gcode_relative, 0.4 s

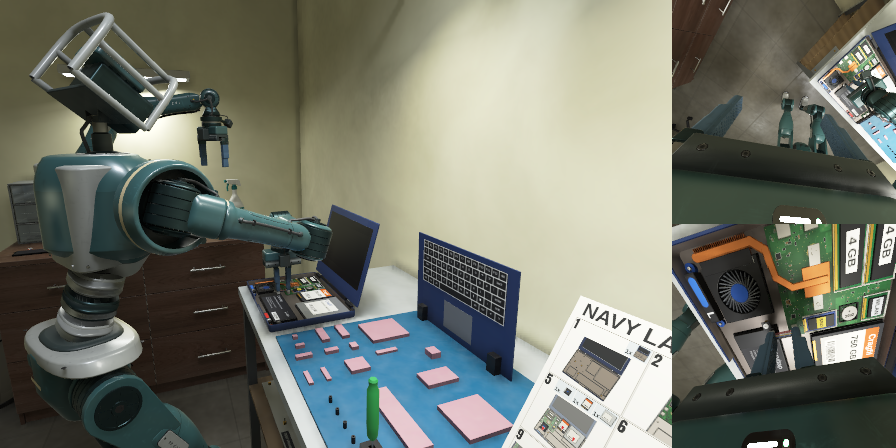R 474 -61 34, 0 -1 -100, 87 -49 1, 21. L 469 249 407, 0 0 -100, 0 -100 0, 110. Base. Camera -331 -921 490, 76 61 -21, 62 -78 -1

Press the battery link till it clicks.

T1 G91 G1 X0.7 Y-0.7 Z35.2 A0.1 B-0.3 C0.0 S30.4
